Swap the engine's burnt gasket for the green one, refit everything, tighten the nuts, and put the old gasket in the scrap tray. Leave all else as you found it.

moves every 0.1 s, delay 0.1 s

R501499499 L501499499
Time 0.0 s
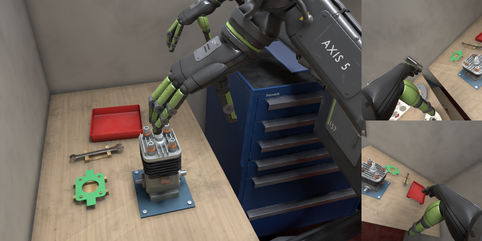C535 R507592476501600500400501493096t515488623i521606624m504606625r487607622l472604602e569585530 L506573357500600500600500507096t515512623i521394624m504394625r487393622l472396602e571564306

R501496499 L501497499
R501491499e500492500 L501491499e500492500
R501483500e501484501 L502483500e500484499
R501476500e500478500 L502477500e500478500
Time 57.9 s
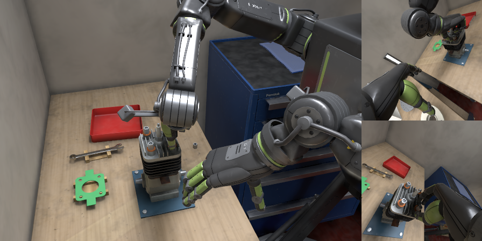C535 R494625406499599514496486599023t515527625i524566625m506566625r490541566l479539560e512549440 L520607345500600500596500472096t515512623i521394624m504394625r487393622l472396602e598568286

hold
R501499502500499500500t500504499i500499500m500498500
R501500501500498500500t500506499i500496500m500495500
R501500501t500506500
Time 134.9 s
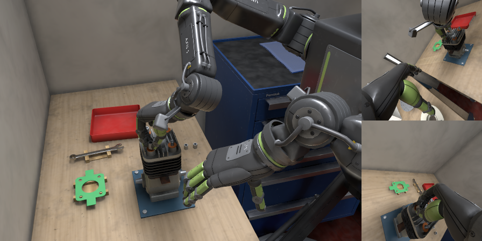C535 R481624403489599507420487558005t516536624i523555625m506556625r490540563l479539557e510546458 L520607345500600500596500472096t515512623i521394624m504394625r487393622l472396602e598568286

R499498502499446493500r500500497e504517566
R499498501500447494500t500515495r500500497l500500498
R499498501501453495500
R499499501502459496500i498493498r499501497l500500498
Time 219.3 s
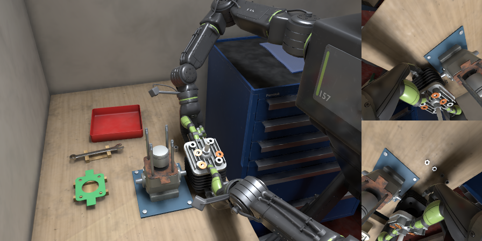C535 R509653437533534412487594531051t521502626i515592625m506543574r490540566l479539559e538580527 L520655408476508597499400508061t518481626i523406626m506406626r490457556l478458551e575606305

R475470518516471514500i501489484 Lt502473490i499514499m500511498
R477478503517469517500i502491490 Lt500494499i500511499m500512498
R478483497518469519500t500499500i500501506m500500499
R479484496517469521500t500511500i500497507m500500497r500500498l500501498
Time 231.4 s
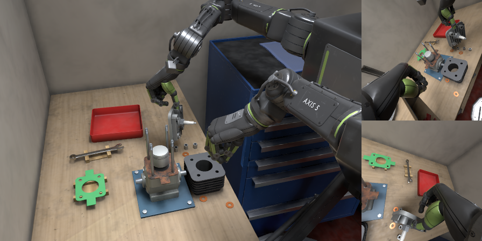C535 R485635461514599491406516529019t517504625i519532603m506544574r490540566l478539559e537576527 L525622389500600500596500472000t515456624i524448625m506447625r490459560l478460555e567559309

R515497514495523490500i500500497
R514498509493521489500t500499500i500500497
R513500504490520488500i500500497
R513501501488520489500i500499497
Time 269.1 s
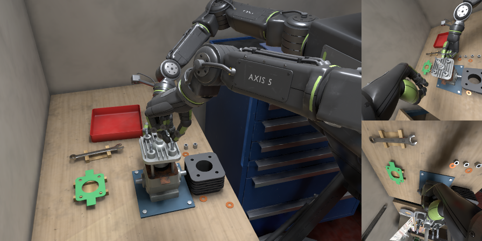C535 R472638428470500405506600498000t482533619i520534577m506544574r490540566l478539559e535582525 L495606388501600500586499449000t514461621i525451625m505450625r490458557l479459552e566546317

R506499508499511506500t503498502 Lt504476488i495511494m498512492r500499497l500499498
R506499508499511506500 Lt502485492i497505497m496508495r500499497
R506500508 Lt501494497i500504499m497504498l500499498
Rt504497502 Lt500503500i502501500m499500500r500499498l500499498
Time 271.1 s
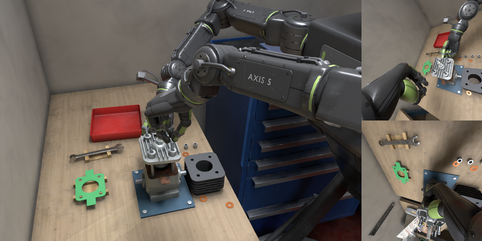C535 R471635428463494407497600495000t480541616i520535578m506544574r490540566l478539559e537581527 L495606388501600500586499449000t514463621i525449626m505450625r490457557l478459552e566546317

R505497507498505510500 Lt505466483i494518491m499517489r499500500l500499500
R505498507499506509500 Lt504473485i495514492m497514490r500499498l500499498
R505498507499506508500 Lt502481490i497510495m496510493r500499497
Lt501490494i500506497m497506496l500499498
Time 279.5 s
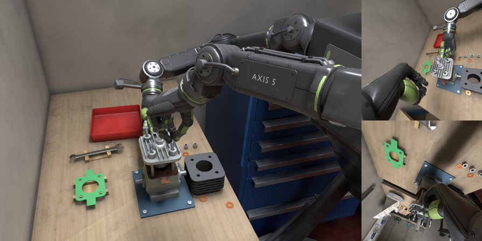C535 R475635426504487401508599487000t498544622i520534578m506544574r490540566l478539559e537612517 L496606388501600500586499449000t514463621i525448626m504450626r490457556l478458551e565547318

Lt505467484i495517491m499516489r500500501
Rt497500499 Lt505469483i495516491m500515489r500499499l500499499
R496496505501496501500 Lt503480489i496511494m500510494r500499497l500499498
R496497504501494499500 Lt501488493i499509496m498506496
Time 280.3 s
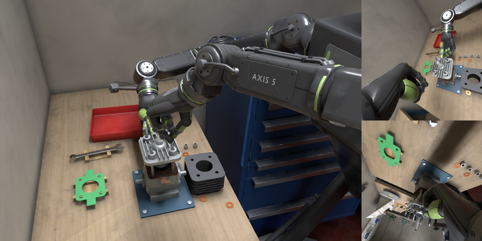C535 R476635426510488401516598489000t500545622i520534578m506544574r490540566l478539559e534613514 L496606388501600500586499449000t515454618i524451625m503454622r490457556l478458551e565547318

R496496505 Lr500501503l501501502
Lt500498500i499502500m500502500r500502504l501502504
Lt502481493i496511496m499510495
Lt505467484i494518492m499516490l500500501
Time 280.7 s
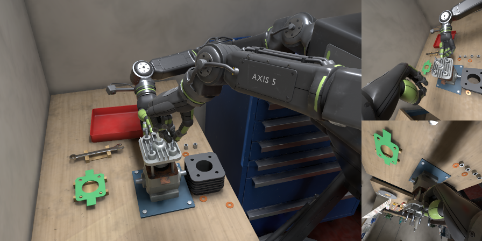C535 R476635426514488402518598491000t502544622i520534577m506544574r490540566l478539559e533613513 L496606388501600500586499449000t514463621i525448626m505450625r490458558l478459552e565547318

R495496505501496500500t497500500 Lt505470483i494517491m500515489r500499499l500499499
R496496504501494498500 Lt503480490i497512494m501509494r500499497l500499498
R496497504502491496500 Lt501489494i499510496m500506496l500499498
R496497504502489495500t496500499 Lt499497498i499504499m499502499r499499498l500499498
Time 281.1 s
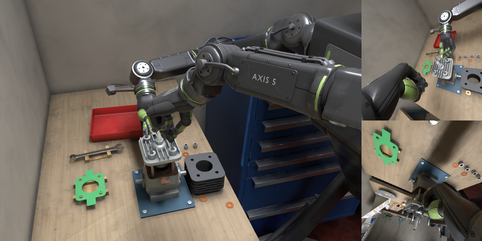C535 R476635426515488402520598491000t503544623i520534578m506544574r490540566l478539559e532613512 L496606388501600500586499449000t516453619i524451625m506455623r490458558l478459553e565547318

R496497504502489495500 Lt497505501i499499501m498498501r499499498l500499498
R495497504502491497500t496501499 Lt497511502i500497501m499496502r500499498l500499498
R495497504t496501499 Lr500500501l501501501
Lm500496502r500501503l501502503
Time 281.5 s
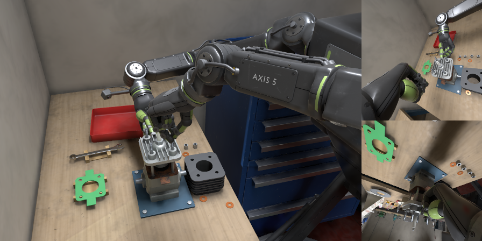C535 R477635426522489403527596495000t505543623i520534577m506544574r490540566l478539559e529614508 L496606388501600500586500449000t515456619i525450626m505454623r490457555l478457550e565547318

Lt499499500i499501500m500501500r500502504l501502504
Lt502481493i497510496m500509495r500501503
R495497504501492498500t497501500 Lt505468484i495517491m499516490r500500501l501500501
R496497504502489495500 Lt505470483i495516491m499515489r500499499l500499499
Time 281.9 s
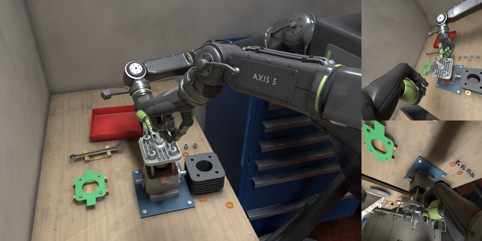C535 R477635426522489403527596495000t506543623i520534577m506544574r490540566l478539559e529614508 L496606388501600500586499449000t514459620i524452625m504452624r490458559l478459554e565547318

R496497504502488494500 Lt503479489i497511494m500511493r500499497l500499498
R495497503502488495500t495501499 Lt501487493i501509496m498507496
Lt500495497i503506499m498503499r500499498l500499498
R501497504501495499500 Lt500503500i507501500m499499501r500499498l500499498
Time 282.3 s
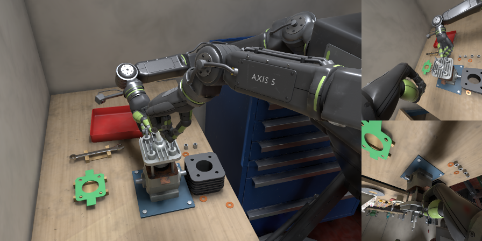C535 R477636425532489406534594500000t502544623i520535578m506544574r490540566l478539559e524614502 L495606387501600500586499449000t514455619i518450625m505453623r490457557l478458552e565547318

Lt499510503i502497502m502496503r500499498
Lt498509502m501496502r499500500l501501500
Lr500501503l501501502
Lt500496499i499503499m500502498r500502504l501502504
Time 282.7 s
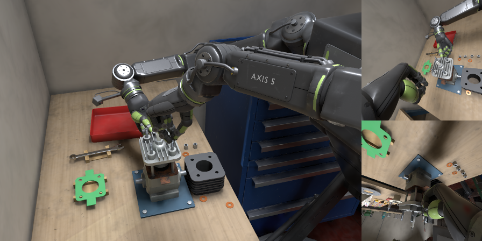C535 R477635426535489407534594502000t503544623i520534578m506544574r490540566l478539559e523613501 L496606388501600500586499449000t514461620i525449626m504451626r490457555l478458550e565546318

R499498505500498500500t499500500 Lt503479492i496511495m500510493
R499497506500497500500 Lt506467484i494518491m499517489r500500501l500500501
R499497507500497500500 Lt505472486m500514491r500499498l500499498
R498498508500497500500 Lt503484492i498509496m501509495
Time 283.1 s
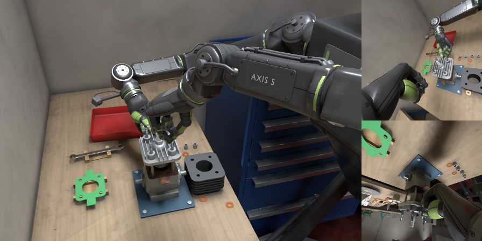C535 R477635426537489408534594502000t504544623i520534578m506544574r490540566l478539559e523613500 L496606387501600500586499449000t514454618i523453624m503454623r490458559l478460554e566546318

Rt499500500 Lt500492496i499506498m499506497r500499497l500499498
Lt498500499i500502500m498502500l500499498
Lt496508502i499497502m498498502r500499498
R502498498 Lt497510502i500496501m500496502
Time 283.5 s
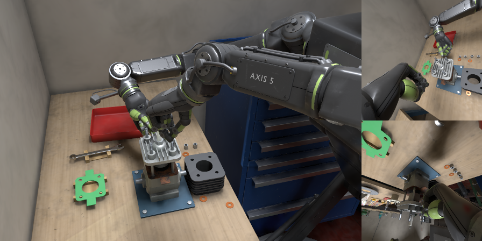C535 R476635429538489408534594503000t500543623i520534578m506544574r490540566l478539559e522613499 L496606388501600500586499448000t515454619i525452625m505453623r490457556l478458551e565546318

Lt498508502r500501502l501501502
Lr500501503l501501503
R502499499 Lt500497499i501500500m500502499r500502504l501502504
Lt503480493i498507497m500510495
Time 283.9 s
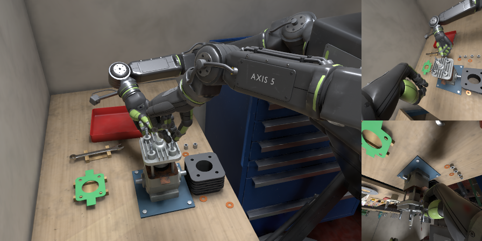C535 R476635428539489409534594503000t500543623i520534578m506544574r490540566l478539559e521612499 L496606388501600500586499449000t513463621i524452625m505450625r490458557l478459552e566546317

Lt505467484i495514492m499516489r500500501l500500501
Lm499515490r499499498l500499498
Lt503481491i497507496m500510494
Lt501490495i499504498m498507496r500499497
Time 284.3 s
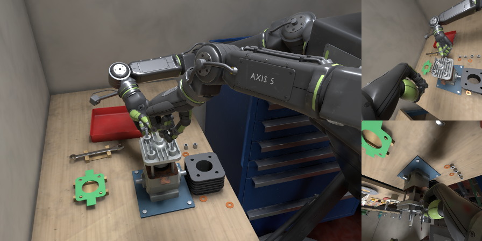C535 R476635428539489409534594503000t500543623i520534578m506544574r490540566l478539559e522613499 L496606388501600500586499449000t514455619i523454624m506452624r490458559l478459554e566546317

R501498502501499500500 L501499501500501500500t501493496i500502499m497504497r500500499
R500496508502498501500 L500499505500505500500t500505499i502493502m498495500r500500502l500500502
R499493516504495503500 L498500510500509500500t500519502i502480503m500483502r500502507l501502506
R498490523506492506500 L496501514500514500500t499525504i503478503m500478503r500501505l500501504
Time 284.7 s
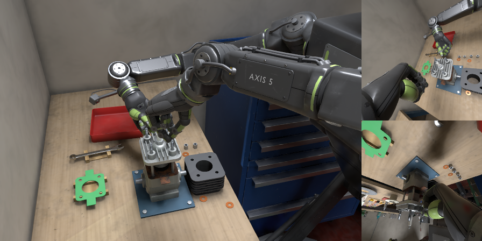C535 R476635429541490409534594505000t500543623i520534578m506544574r490540566l478539559e521612499 L495606389501600500584499446000t514455619i524452625m504451624r490458557l478459552e565547318

R498487524509487512500e490477501 L495502517501517500500t499520504i501482502m501482502
R499486519512480519500e486466501 L495501518501518501500t500510502i499491499r500500502l500500502
R501486514515474524500e487461501 L495501519500517501500t501502501i498497499
R503486511516472527500e491463503 L496502518500516500500m501500500r500500502
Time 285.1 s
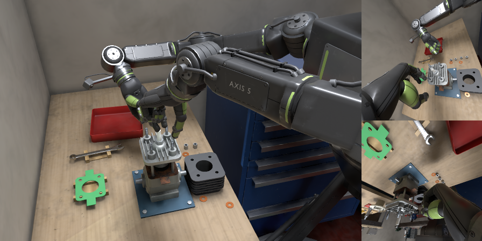C535 R476631439558511419513597522000t500543623i520534578m506544574r490540566l478539559e517602500 L492607396500600500569500427034t513478623i526429627m505429627r490459562l478460557e559555321

R503485511517471529500e496469505 L496502518500515500500t501499501i499500499m501501499r500500502l501500501
R504486510517470529500e499473506 L495503518500513501500
R505487509516471529500e503476510 L495503519500512501500i500501499l501500501
R506489509513471529500 L495503518501511500500t500499501r500501501
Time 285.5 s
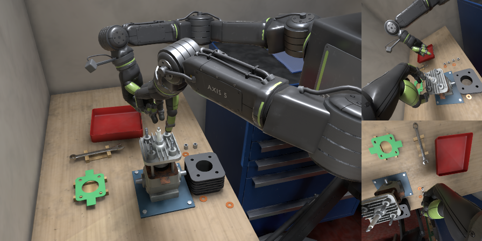C535 R477627446571557458458582539000t500543623i520534578m506544574r490540566l478539559e515587503 L490608405500600500550500414034t514478624i524429626m506429626r490459565l479460559e553561329

R507493509508471530500 L496503517501510500500t501499501i499501500
R507497507502471532500 L497505515500509500500
R508500507498471532500 L498506512500507501500
R509501507496470532500 L499508507t500499500
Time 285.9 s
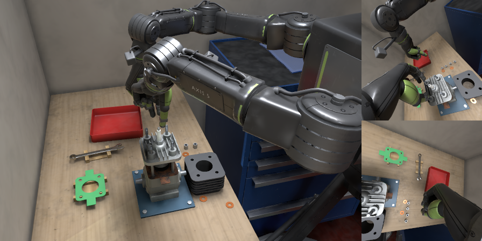C535 R478626451550586491417551524000t500543623i520534578m506544574r490540566l478539559e522583513 L487610412501600501537501407033t515477625i524430625m506430626r490460566l479460559e549566338

R509501506496473529500 L500509503
R508500504497479522500 L501507500500500500500
R505500502498486514500 L501504499
hold
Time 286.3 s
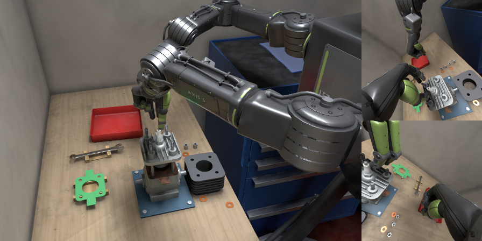C535 R479627455505600499402504480000t500543623i520534578m506544574r490540566l478539559e539581528 L486614415500600501533501406032t515476625i523430626m506430626r490460566l479460559e548569341

R501500500499499501500
hold
hold
hold
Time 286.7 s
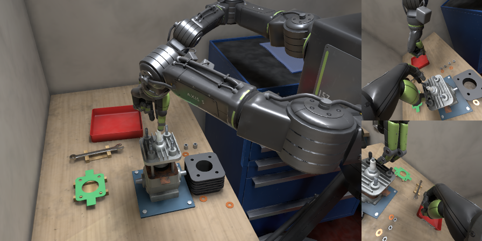C535 R479627455499600498403499474000t500543623i520534578m506544574r490540566l478539559e542580530 L486615415500600501533501406032t515476625i523430626m506430626r490460566l479460559e548570341

hold
R501498500
L502498500
R501498500
hold
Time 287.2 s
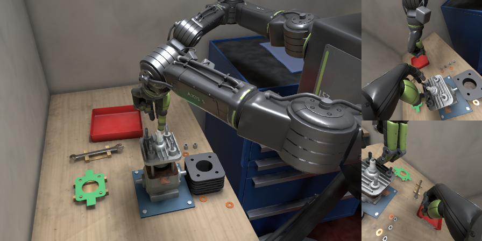C535 R479627456500600498403499475000t500543623i520534578m506544574r490540566l478539559e542580530 L486614415500600501533501406032t515476625i523430626m506430626r490460566l479460559e548570341

L502499499
Rt505497500i501504508
Rt510474500i499527534
Rt514461504i497541547
Rt509452501i496562536
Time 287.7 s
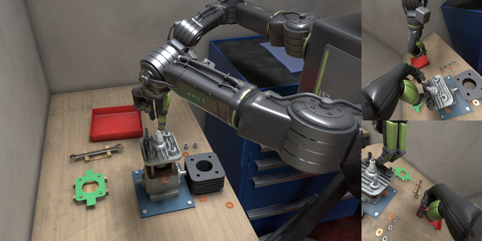C535 R479627456500600498403499475000t507531624i521545601m506544574r490540566l478539559e542580530 L486614415500600501533501406032t515476625i523430626m506430626r490460566l479460559e548570341

Rt506466499i496551513
Rt502480497i497530499
Ri498510497
Ri499503499
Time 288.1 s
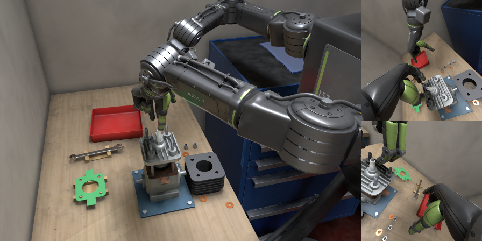C535 R479627456500600498403499475069t515490624i516604624m506544574r490540566l478539559e542580530 L486614415500600501533501406032t515476625i523430626m506430626r490460566l479460559e548570341

hold
hold
L502503500t500496500i500504500m500505500
L502507500t501490498i500505499m500505498r500500499e499502502
L502512499t500496500i500504500m500504500r500499500e499504501
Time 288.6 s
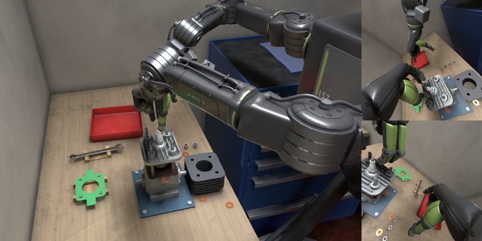C535 R479627456500600498403499475072t515488623i515606624m506544574r490540566l478539559e542580530 L486616415500600501533501406028t515475625i523432626m506432626r490460566l479460559e548570341

L502515499t501488497i500506499m500506498r500500499l500500499e498507502
L501516499t499502500i500499500m500499500r500500501l500501500
L502514499i500499500m500499500
L502511499t499506501
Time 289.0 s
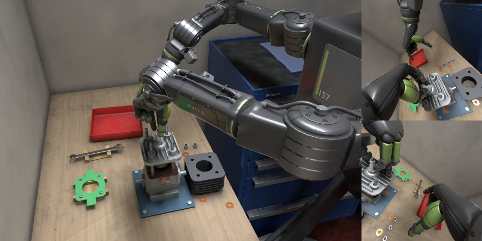C535 R479627456500600498403499475072t515488623i515606624m506544574r490540566l478539559e542580530 L486622415500600501533501406016t516467623i523436625m506436624r490460566l479461559e548572340

L502509499t500503501
L501506499
L501503499
L502501500
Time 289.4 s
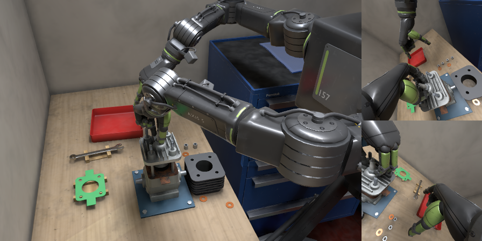C535 R479627456500600498403499475072t515488623i515606624m506544574r490540566l478539559e542580530 L486626415500600501533501406023t515472624i523434625m506434625r490460567l479461559e548575340

hold
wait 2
Lt500495500i500504500m500504500
hold
Lt500495500i500504500m500504500
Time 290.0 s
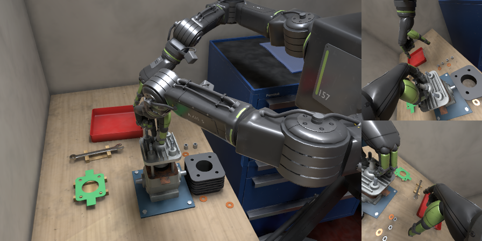C535 R479627456500600498403499475072t515488623i515606624m506544574r490540566l478539559e542580530 L486627415500600501533501406021t515471624i523435625m506435625r490460567l479461559e548575340

Lt500496500i500504500m500504500
Lt500496500i500504500m500504500
Lt500496500i500505500m500504500
Lt500501500i500505500m500502500
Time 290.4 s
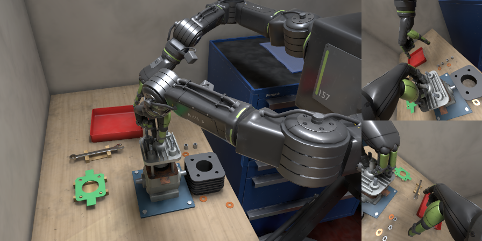C535 R479627456500600498403499475072t515488623i515606624m506544574r490540566l478539559e542580530 L486627415500600501533501406011t515466624i523440625m506440625r490460567l479461559e548575340

Lt500501500i500505500m500499500
Li500505500
Lt500499500m500501500
Lt500494498i500501499m500503499r500500499
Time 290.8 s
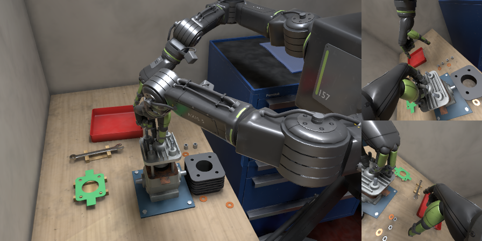C535 R479627456500600498403499475072t515488623i515606624m506544574r490540566l478539559e542580530 L486627415500600501533501406009t515466625i524446626m506440625r490460567l479461559e548575340

Lt500492498i499502499m500504499r500500497l500500498
L501499499l501500497
Lt501492498i499503499m500505498r500500497
Lt501492497i499504498r500500497l501499497
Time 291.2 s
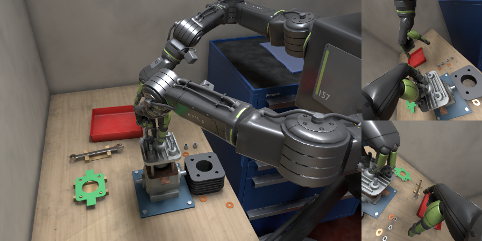C535 R479627456500600498403499475072t515488623i515606624m506544574r490540566l478539559e542580530 L486627415500600501533501406006t515464624i524446626m506440626r490460564l479461558e548575340

Lt501491497m499506497r500500497
L501499499499500500500t501490497i499505498m499507497r500500497l500500498
Lr500500497l500500498
Lt502489497m500508497l500500498
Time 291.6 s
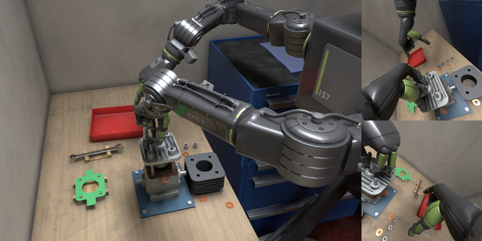C535 R479627456500600498403499475072t515488623i515606624m506544574r490540566l478539559e542580530 L486627415500600501533500406005t515464624i523447625m506440626r490460561l479461555e548575340

L501498499t502487496i499505498m500509496r500499497l500499498
L501497499m500510496l500499498
L502496499
L502493499r499499499l500499499
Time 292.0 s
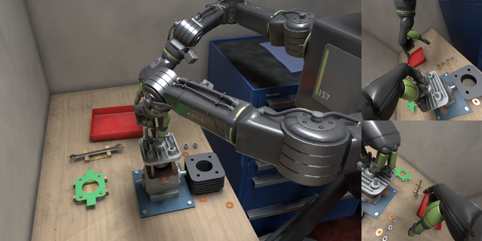C535 R479627456500600498403499475072t515488623i515606624m506544574r490540566l478539559e542580530 L486627415500600500533500406004t515463624i524447625m507440626r490459558l479460552e547575341

L501492499t502487496m499511495l500499499
L501491500
L501491500m499511495r500499499
L501493500
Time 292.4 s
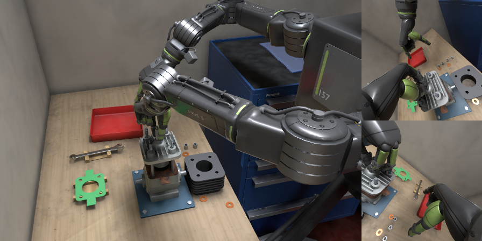C535 R479627456500600498403499475072t515488623i515606624m506544574r490540566l478539559e542580530 L486625415501600500533500406001t516461624i523450624m507441626r490459557l478459551e548574341

L501495500
hold
hold
hold
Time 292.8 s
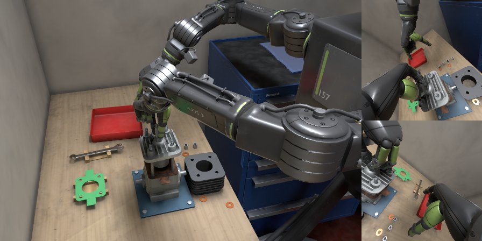C535 R479627456500600498403499475072t515488623i515606624m506544574r490540566l478539559e542580530 L486623415500600500533500406001t516462624i523450624m507442626r490458556l478459551e548574341

L502499499i500502500r500499499
L502500499
L502501499
L501502499t500487496m498512494
L501503500
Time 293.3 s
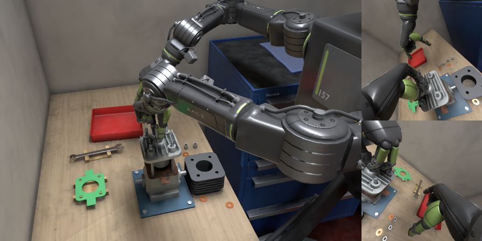C535 R479627456500600498403499475072t515488623i515606624m506544574r490540566l478539559e542580530 L486624415500600500533500406001t516462624i524450624m507442626r490457556l478459551e548574340

L502503500
L502502500
L501501499
L501501499t499492497i500499500m501508496
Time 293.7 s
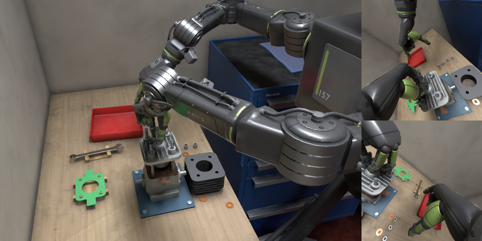C535 R479627456500600498403499475072t515488623i515606624m506544574r490540566l478539559e542580530 L486626415500600500533500406000t516461624i524450624m505443625r490457556l478459551e547575341

Lt499490496i499500500m501508496
Lt499488496i499501500m500509496
Lt499486495
Lt499490497m500507497
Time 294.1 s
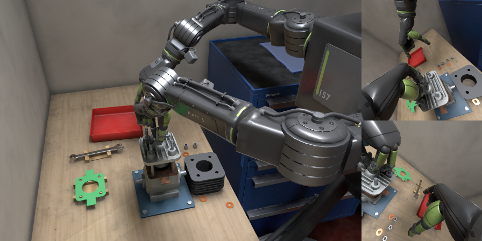C535 R479627456500600498403499475072t515488623i515606624m506544574r490540566l478539559e542580530 L486626415500600500533500406001t516462624i523450625m506443625r490457556l478459551e547575341

R501499500500501500500 Lt500497499i500500499m501502499
L501500500500501500500t500501500i500499500m501499500
Lt500503500i500496500m500497500
R501499500500498500500 L501499499500499500500t500505500i500494500m500495500
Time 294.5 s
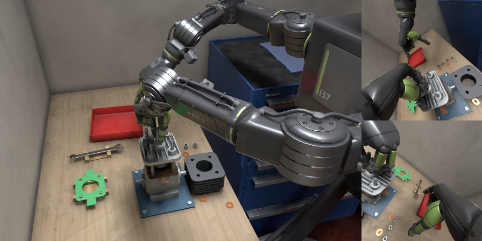C535 R479627456500600498403499476072t515488623i515606624m506544574r490540566l478539559e542580530 L486626415500600500532500405003t516464625i523450624m506442625r490457556l478459551e547576341

R499501506500493500500 L501498499t499517500i502478501m500482500r500502504l500500503
R495503514500488500500 L501495499t499522499i501474500m500481500r500501503l500501503
R491507523500481500500 L502492500t499516499i500476499m500486500r500502507l501502506
R489509530500475500500 L502490500t499507500i499490500r500501504l500501504
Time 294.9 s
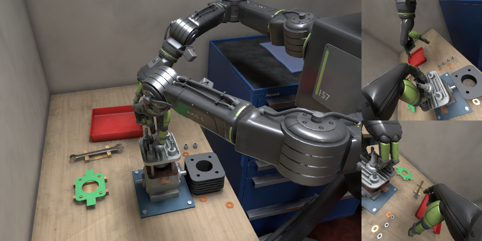C535 R477629460500600498407499462072t515488623i515606624m506544574r490540566l478539559e545579532 L486625415500600500533500406040t515481624i525427625m506425625r490458559l478459553e547575341

R490507527500477501500 L502487500t500501500i499499500l500500503e500490503
R492504519500484501500 L502485499500497500500i500502501r500500502l500500502
R497502509500491501500 L502488499500486500500r500500502e503489494
R500500502 L502493499500473500500r500500502e503490492
